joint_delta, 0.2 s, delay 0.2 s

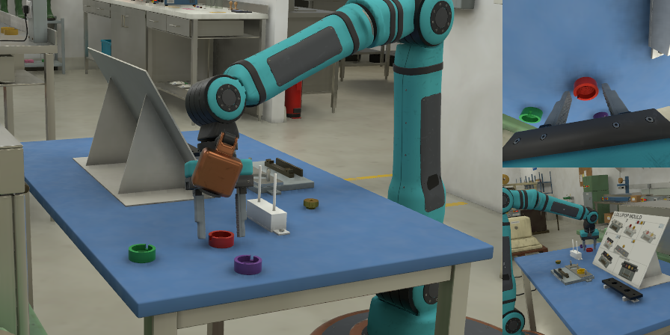R joints -18 -1 110 18 64 -71, 617 250 24, 4 31 -95, -99 14 0, 57. Camera 1091 1527 476, -37 -90 -24, -93 37 3

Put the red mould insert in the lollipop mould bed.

R500501501500499500477
